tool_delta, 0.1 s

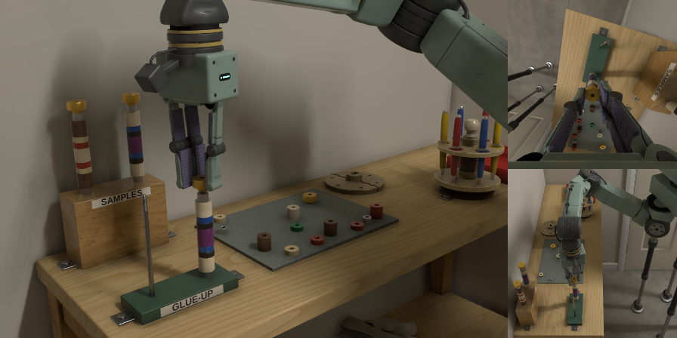R -68 217 671, 0 100 0, -79 0 61, 22. Camera 374, -1 30 95, 100 2 0

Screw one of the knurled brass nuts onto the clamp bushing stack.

R500500502500500501478
